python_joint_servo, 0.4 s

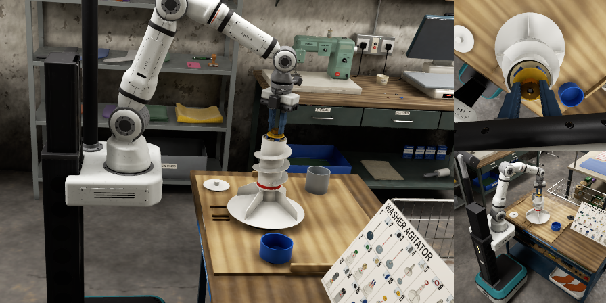R joints 13 12 104 0 63 121, 519 -102 328, 0 0 -100, 73 -69 0, 25. Torso joints 513. Base. Camera 88 -1752 917, 16 91 -37, 99 -13 9
arm.servo_j([0.220, 0.218, 1.823, 0.002, 1.100, 2.106])
arm.gripper.move(0.025)
torso.move(0.513)
base.move(0.000, 0.000, 0.000)

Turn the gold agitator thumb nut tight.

arm.servo_j([0.222, 0.215, 1.825, 0.001, 1.100, 2.626])
arm.gripper.move(0.019)
